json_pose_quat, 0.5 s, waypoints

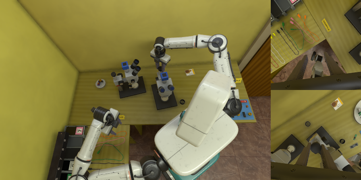R 532 -206 270, 0 0 -100, -97 -25 0, 36. L 340 280 329, 0 0 -100, 50 -87 0, 60. Base. Camera 8 197 1240, 45 -14 -88, -56 -81 -16
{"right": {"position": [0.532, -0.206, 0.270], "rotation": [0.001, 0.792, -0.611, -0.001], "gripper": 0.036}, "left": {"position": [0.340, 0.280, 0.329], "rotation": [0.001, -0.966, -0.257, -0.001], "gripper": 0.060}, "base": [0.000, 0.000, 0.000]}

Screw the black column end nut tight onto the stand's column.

{"right": {"position": [0.532, -0.206, 0.269], "rotation": [0.000, 0.483, -0.876, -0.001], "gripper": 0.000}, "left": {"position": [0.341, 0.279, 0.328], "rotation": [-0.003, -0.966, -0.257, 0.000]}}
